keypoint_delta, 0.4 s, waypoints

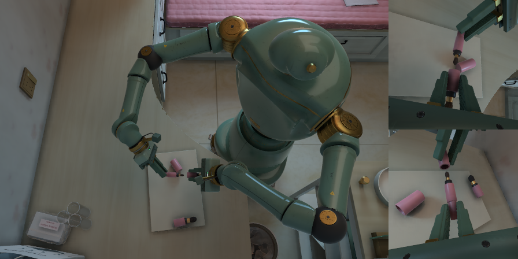R -94 1083 286, 60 59 -55, -8 -64 -77, 13. L 13 1078 275, -63 76 19, 2 -22 97, 19. Base. Camera 1938, 2 92 39, 100 -2 0

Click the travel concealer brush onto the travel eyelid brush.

R500500500499491490501508510 L497500499499503483500494519 B500500500
